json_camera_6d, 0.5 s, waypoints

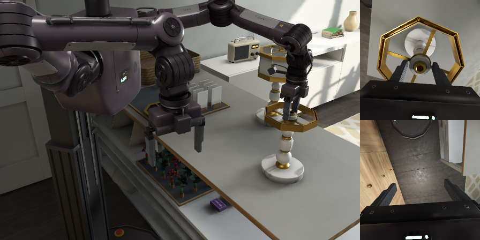R -10 77 847, 0 88 48, 88 -23 41, 110. L 392 -23 1286, 1 88 48, 66 -36 66, 57. Base. Camera 1594, -1 -88 -48
{"right": {"position": [-0.010, 0.077, 0.847], "rotation": [-0.471, -0.423, 0.774, 0.882, -0.230, 0.410], "gripper": 0.110}, "left": {"position": [0.392, -0.023, 1.286], "rotation": [-0.754, -0.311, 0.579, 0.657, -0.364, 0.660], "gripper": 0.057}, "base": [0.000, 0.000, 0.000]}

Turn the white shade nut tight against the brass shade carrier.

{"right": {"position": [-0.010, 0.077, 0.847], "rotation": [-0.477, -0.421, 0.772, 0.879, -0.232, 0.416], "gripper": 0.110}, "left": {"position": [0.392, -0.023, 1.286], "rotation": [-0.752, -0.313, 0.581, 0.660, -0.363, 0.658], "gripper": 0.014}, "base": [0.000, 0.000, 0.000]}
